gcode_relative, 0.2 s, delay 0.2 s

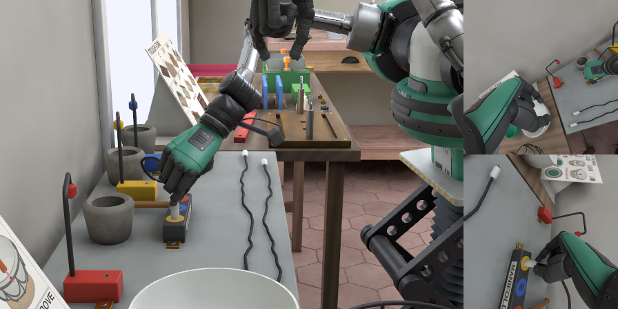R 564 69 929, 41 -24 -88, 51 86 0, 0, tips 14 34 124, 16 56 126, 7 43 72, -10 41 63, -21 39 58. L 419 271 1219, 0 0 -100, -100 0 0, 15, tips 15 -26 125, 15 -68 125, 6 -44 75, -10 -40 66, -21 -39 59. Base. Camera 580 1119 1343, -10 -95 -30, -99 11 -1

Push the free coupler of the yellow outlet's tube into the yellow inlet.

T1 G91 G1 X0.0 Y0.0 Z0.0 A0.0 B0.0 C0.0 S15.1
T1 M100 (thumb) -0.6 1.2 0.1
T1 M100 (index) -0.5 -1.3 0.2
T2 G91 G1 X0.0 Y0.0 Z0.0 A0.0 B0.0 C0.0 S14.3
